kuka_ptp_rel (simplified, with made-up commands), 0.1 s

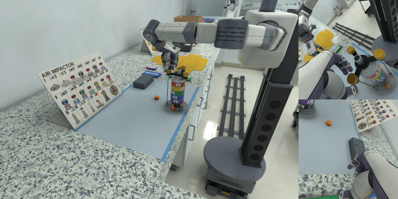R joints 76 48 -89 107 70 -48 15, 540 -110 113, 0 0 -100, 66 75 0, 37, tips 15 11 125, 15 82 125, 6 44 74, -10 40 66, -21 39 60. L joints 105 54 -108 81 137 -88 -94, 513 281 237, -1 0 -100, 47 88 0, 31, tips 15 -24 124, 24 -70 125, 6 -70 125, -10 -40 64, -22 -40 57. Torso joints 699. Base. Camera 390 1184 567, 21 -84 -49, -97 -24 0

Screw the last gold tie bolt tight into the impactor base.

R: PTP_REL {A1 -0.01, A2 -0.01, A3 0.00, A4 -0.06, A5 0.05, A6 0.03, A7 -0.07}
R: GRIP(36.7)
L: PTP_REL {A1 -0.10, A2 0.18, A3 0.00, A4 0.45, A5 -0.44, A6 0.30, A7 -0.35}
L: GRIP(18.3)
L: SET_thumb({thumb_x 0.3, thumb_y -10.2, thumb_z 0.0})
L: SET_index({index_x 0.0, index_y 10.1, index_z 0.0})
L: SET_middle({middle_x 0.0, middle_y 11.1, middle_z 0.0})
